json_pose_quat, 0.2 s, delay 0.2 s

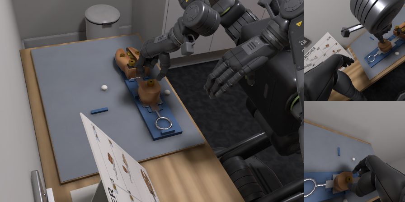R 451 -64 118, 0 0 -100, 88 -48 0, 16, tips 15 26 124, 15 69 126, 6 44 74, -10 40 66, -21 40 59. L 310 107 208, 0 0 -100, -100 0 0, 96, tips 15 12 123, 21 -106 124, 4 -106 125, -13 -107 122, -28 -104 102. Camera 715 605 718, -27 -66 -70, -95 30 9
{"right": {"position": [0.451, -0.064, 0.118], "rotation": [0.001, -0.860, -0.510, -0.001], "gripper": 0.016, "thumb": [0.015, 0.026, 0.124], "index": [0.015, 0.069, 0.126], "middle": [0.006, 0.044, 0.074], "ring": [-0.010, 0.040, 0.066], "little": [-0.021, 0.040, 0.059]}, "left": {"position": [0.310, 0.107, 0.208], "rotation": [0.001, 0.708, -0.706, 0.000], "gripper": 0.096, "thumb": [0.015, 0.012, 0.123], "index": [0.021, -0.106, 0.124], "middle": [0.004, -0.106, 0.125], "ring": [-0.013, -0.107, 0.122], "little": [-0.028, -0.104, 0.102]}}

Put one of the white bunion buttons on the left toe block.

{"right": {"position": [0.487, -0.088, 0.118], "rotation": [0.001, -0.912, -0.410, -0.001], "gripper": 0.017, "thumb": [0.015, 0.025, 0.124], "middle": [0.006, 0.043, 0.074], "ring": [-0.010, 0.040, 0.065], "little": [-0.021, 0.039, 0.059]}}
